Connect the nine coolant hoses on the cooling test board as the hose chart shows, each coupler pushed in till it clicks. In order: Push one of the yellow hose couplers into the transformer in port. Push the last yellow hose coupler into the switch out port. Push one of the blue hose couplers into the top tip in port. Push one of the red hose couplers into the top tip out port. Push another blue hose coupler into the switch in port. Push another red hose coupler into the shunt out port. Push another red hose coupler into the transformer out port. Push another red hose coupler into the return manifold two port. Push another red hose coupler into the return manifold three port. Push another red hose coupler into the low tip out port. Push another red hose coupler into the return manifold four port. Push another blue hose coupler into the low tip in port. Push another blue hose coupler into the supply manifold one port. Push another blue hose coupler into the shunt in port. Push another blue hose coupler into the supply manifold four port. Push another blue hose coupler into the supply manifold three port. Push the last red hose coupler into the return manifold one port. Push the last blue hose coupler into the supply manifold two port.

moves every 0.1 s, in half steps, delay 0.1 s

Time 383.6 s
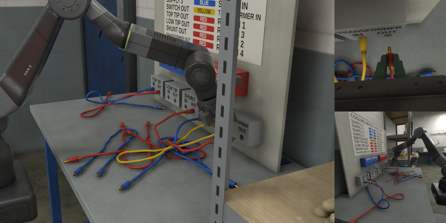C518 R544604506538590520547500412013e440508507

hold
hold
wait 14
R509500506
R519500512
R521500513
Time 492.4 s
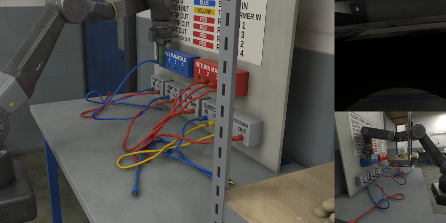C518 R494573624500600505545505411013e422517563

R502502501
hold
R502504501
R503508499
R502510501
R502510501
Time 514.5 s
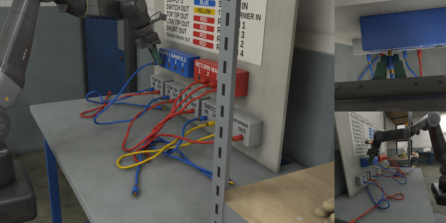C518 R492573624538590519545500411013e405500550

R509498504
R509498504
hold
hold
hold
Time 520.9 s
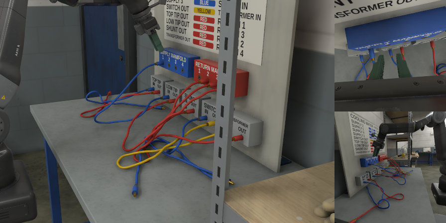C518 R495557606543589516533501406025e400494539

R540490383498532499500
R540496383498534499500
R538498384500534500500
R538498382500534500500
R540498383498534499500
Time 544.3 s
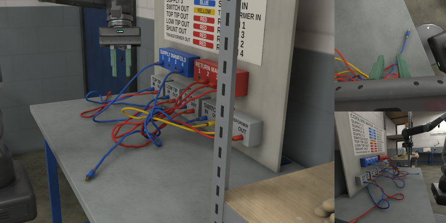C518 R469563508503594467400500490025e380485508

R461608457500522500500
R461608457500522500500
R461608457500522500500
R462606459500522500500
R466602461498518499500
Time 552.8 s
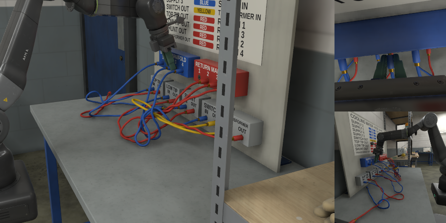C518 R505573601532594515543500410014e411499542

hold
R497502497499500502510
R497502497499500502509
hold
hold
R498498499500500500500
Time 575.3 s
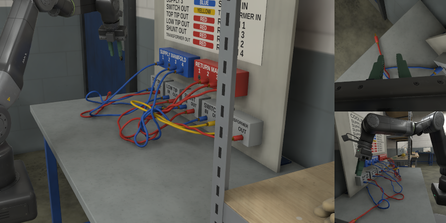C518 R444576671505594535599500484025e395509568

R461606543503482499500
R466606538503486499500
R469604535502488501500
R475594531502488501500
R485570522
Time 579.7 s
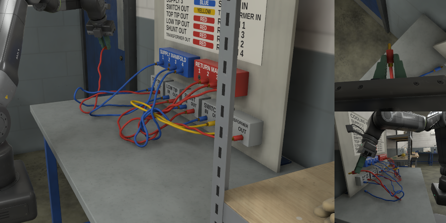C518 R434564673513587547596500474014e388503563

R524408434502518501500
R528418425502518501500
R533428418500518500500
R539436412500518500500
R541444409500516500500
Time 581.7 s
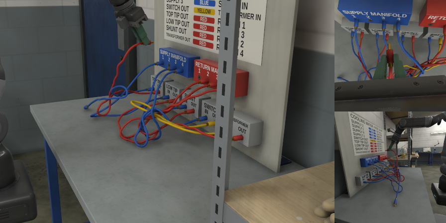C518 R484548575542585532560501420014e379485511

R558546413499516497500
R564546424498516499500
R576548440498516499500
R583548471498510499500
R582548509
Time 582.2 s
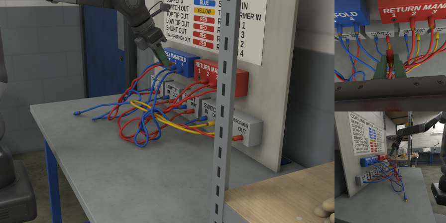C518 R502562555547585526547500412014e388486513

R568546529501502498500
R542544523
R519530512
R505512504
hold
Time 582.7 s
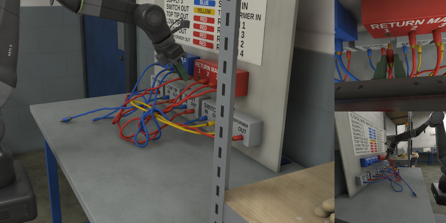C518 R516573560548584525546501411014e404491520

hold
hold
hold
R496498500
hold
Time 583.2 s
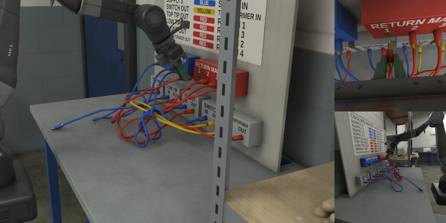C518 R516573560548584525546501411014e405491521

hold
hold
hold
hold
hold
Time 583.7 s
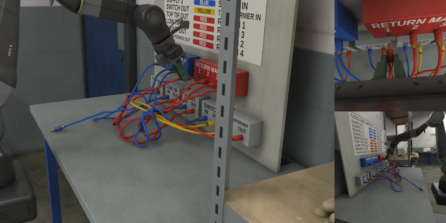C518 R515573560548584525546501411014e404491521

hold
hold
R509502504
R519504507
R520502510
R514498508
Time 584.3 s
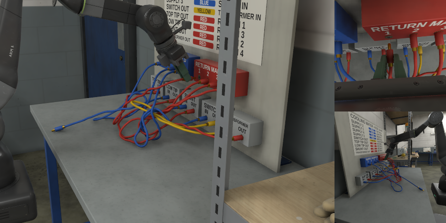C518 R518574561547584525546501411014e406492522

R510498506
R509498504
R506498502
hold
hold
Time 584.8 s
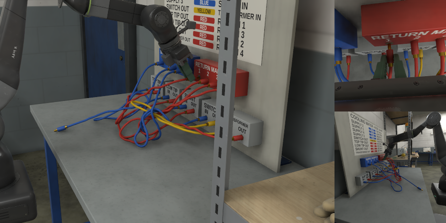C518 R520574562547585525546501411014e409493523

hold
hold
R498498499
R495498496
R496498499
R500498500
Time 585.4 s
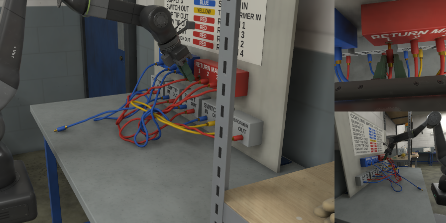C518 R520574562548584525546500411014e408492523

hold
R500498500
hold
hold
hold
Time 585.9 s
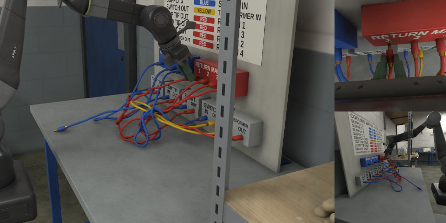C518 R520574562547584525546501411014e409493523

hold
hold
R500498500
R502498501
hold
hold
R504498501
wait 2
R501500503
R503498503
R504496501
hold
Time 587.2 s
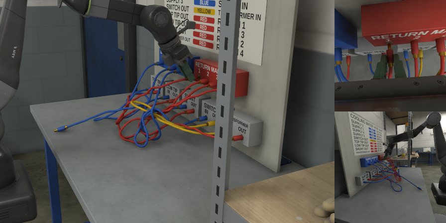C518 R520574562547585525546500411014e409493523

hold
R504498500
hold
R504500500
R504502500
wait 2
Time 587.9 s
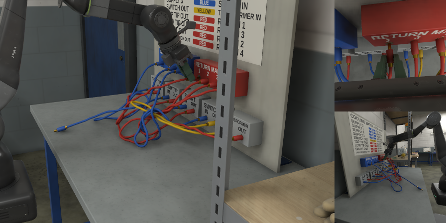C518 R520574562547585525546501411014e409493523

R503504503
hold
R503502503
R502500505
hold
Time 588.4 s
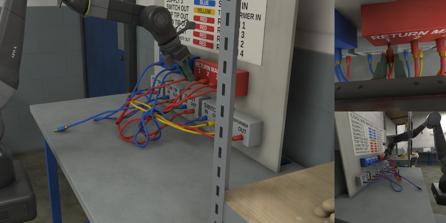C518 R520574562548584525546500411014e409493523

R501498507
R501496507
R502496505
R503496503
R499498504
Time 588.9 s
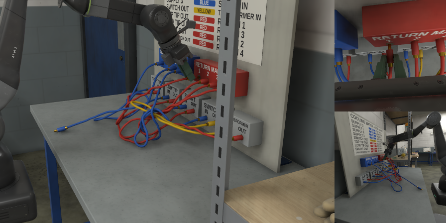C518 R520573562547585524545500411014e409493523

R499500504498498499500
R500500504
R503500503
R503500503499498497500
R503500503
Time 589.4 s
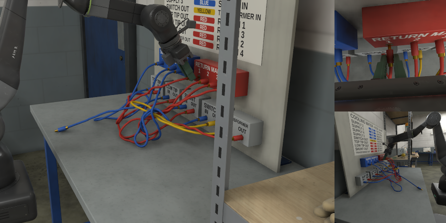C518 R521573562548585524546499411014e409493523

R503500503498500499500
hold
R503500503
R505500504501500498500
hold
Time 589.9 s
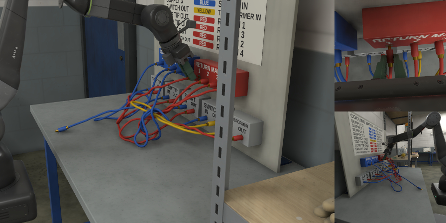C518 R521573563548585523546498411014e410493524

R505500504500500500500
hold
R504500501500500500500
R506500502
hold
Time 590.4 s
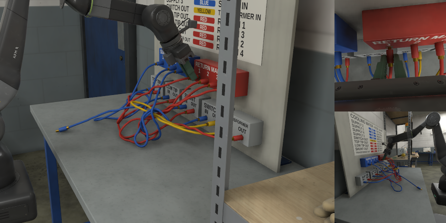C518 R522573563548585522545498411014e410493524

R505500504
R507500505
hold
R507500503499500497500
hold
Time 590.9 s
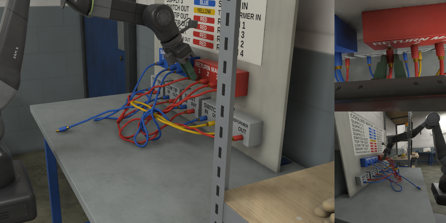C518 R522573563548585522545498411014e411494525

R507500503500500500500
hold
R506500502
hold
R504500501
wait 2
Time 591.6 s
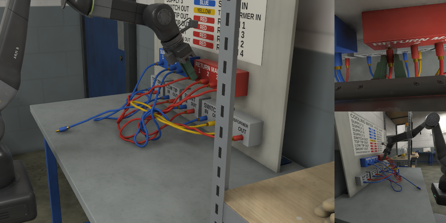C518 R522573563547585521545498410014e411494525

hold
R504500501500500500500
R506500502
R500500500
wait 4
R507500503501498496500
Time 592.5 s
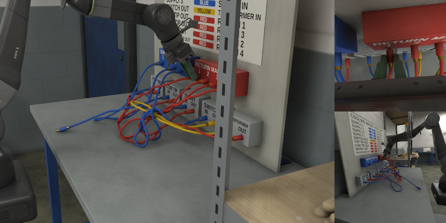C518 R522573563547586521544498410014e411494525

R517500507504496495500
R525500512504496495500
R528502516
R510500506501500496500
R500498500501500496500
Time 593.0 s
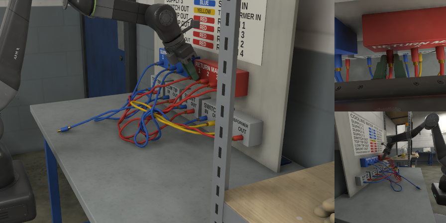C518 R523573564547585523546499411014e412495525

R496498499501500498500
hold
hold
R498498499500500500512
hold
hold
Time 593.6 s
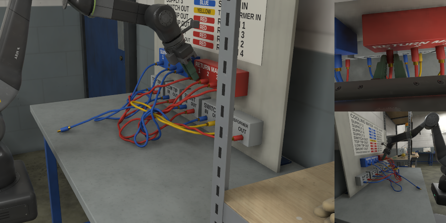C518 R523573564547585523546499411014e411494525

hold
R496496499
R486478497500498500500
R471458493500492500500
R443442492500470500500
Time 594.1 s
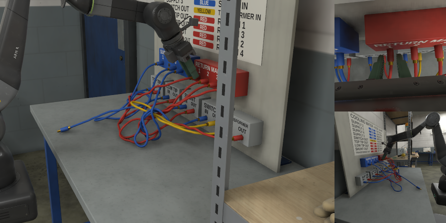C518 R522570563547585524547499412026e410493524

R420440496497450503500
R409450502496436505500
R406466508496428505500
R408478509496426505500
R409486511496424505500
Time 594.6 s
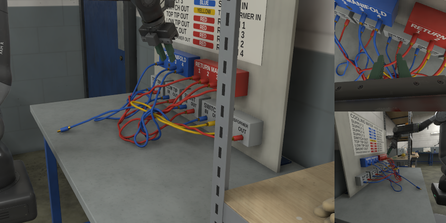C518 R499558564527587542586498449026e396488516

R411492512494424504500
R414494511495424502500
R413498513495424502500
R415500514494424500500
R415500514494424500500
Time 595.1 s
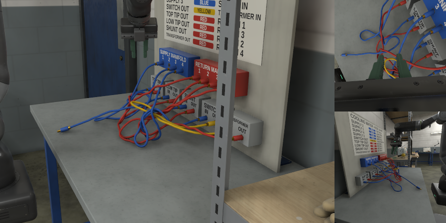C518 R475556567493589544598499518026e392487514

R416500512494426500500
R414504511494426498500
R411512512494424498500
R408530509496426499500
R410550505497430497500
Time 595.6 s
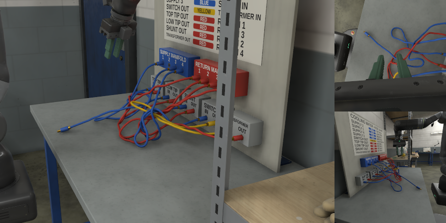C518 R452558571469592525562499579026e388486515

R416572499497440497500
R424590496499452497500
R431602494499462497500
R436604492499466497500
R439604491501468498500
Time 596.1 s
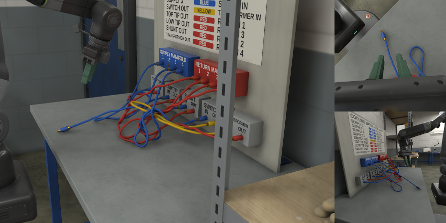C518 R430582571464593506517500599026e384486517

R441604492501470498500
R445602491499472497500
R450596491499476497500
R464576494501484498500
R480552496503492499500
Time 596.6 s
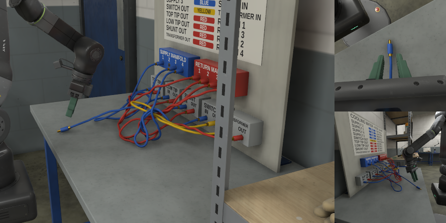C518 R415610569465594496490501599026e387488526

R490526498
hold
hold
R501498498
hold
hold
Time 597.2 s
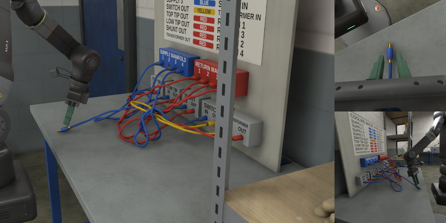C518 R413615568466594496488500599026e389489530

R499506497501504481500
R497516497503506465500
R492524499504506469500
R492530499504504480500
R494524498502502490500
